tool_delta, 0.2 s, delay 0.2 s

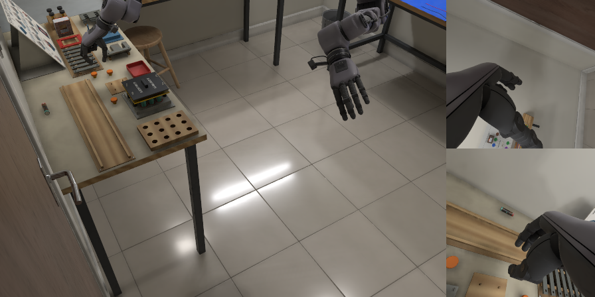R -511 829 1394, 0 100 0, -97 0 -26, 34, tips 15 23 125, 23 71 126, 5 71 125, -11 40 66, -27 38 59. L 333 699 887, 39 78 -49, 32 39 86, 96, tips 15 12 123, 26 -105 124, 5 -106 125, -16 -106 122, -40 -102 103. Base. Camera 1778, -1 69 73, 100 2 0

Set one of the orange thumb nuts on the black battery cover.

R454525507500500517501t500500500i500500500r500500500l499500500 L500500500 B500500500
